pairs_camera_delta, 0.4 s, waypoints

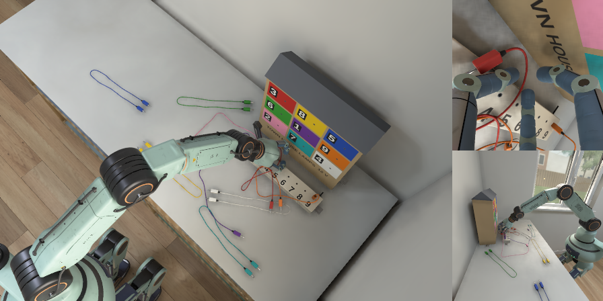R 181 20 1332, 58 14 80, 77 20 -60, 24, tips 0 -20 146, 17 11 147, -18 11 147. Base. Camera 1284, 1 -38 -92

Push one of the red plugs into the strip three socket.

position x=+10 y=+2 z=+14 rotation rx=-0.1 ry=+0.1 rz=-0.2 grip=-3 thumb thumb_x=+0 thumb_y=+0 thumb_z=+1 index index_x=+0 index_y=+0 index_z=+0 middle middle_x=+1 middle_y=-1 middle_z=+0
